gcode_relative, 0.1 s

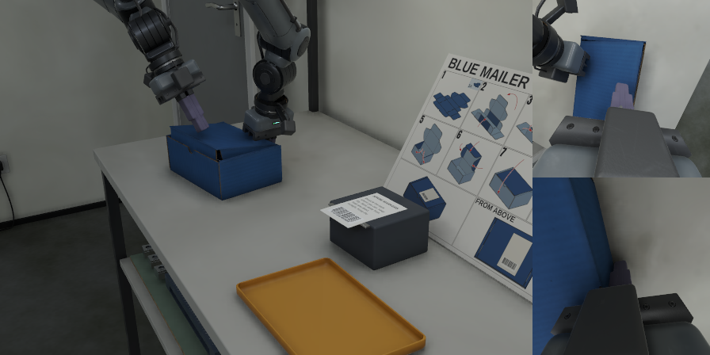R 441 54 19, -4 25 -97, 99 13 -1, 0. L 305 55 125, 29 -39 -88, -96 -13 -26, 0. Base. Camera -128 -1113 511, 41 83 -38, 89 -46 -4

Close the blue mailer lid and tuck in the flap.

T2 G91 G1 X-0.2 Y-0.2 Z-8.4
